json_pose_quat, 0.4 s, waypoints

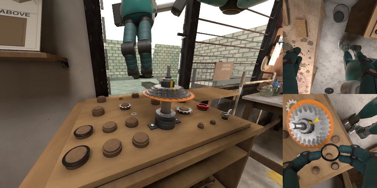R 359 -155 158, -4 -7 -100, -80 60 -1, 34, tips 0 -26 130, 12 25 130, -12 25 130. L 301 367 361, 0 0 -100, 0 -100 0, 126, tips 0 75 145, 12 -74 147, -12 -74 147. Base. Head -30 16. Camera 180 -47 181, 83 -48 -27, -50 -87 0
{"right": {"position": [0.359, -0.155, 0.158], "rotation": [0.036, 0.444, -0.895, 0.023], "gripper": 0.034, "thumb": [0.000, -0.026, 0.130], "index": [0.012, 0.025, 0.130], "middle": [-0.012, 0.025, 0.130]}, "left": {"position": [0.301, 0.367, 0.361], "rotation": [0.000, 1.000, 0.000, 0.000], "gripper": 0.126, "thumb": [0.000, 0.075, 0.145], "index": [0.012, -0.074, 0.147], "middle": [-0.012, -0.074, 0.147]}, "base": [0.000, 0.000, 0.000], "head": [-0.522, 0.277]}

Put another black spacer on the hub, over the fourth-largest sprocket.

{"right": {"position": [0.366, -0.225, 0.195], "rotation": [0.042, 0.444, -0.895, 0.027], "gripper": 0.020, "thumb": [0.000, -0.019, 0.127], "index": [0.012, 0.021, 0.129], "middle": [-0.012, 0.019, 0.128]}}
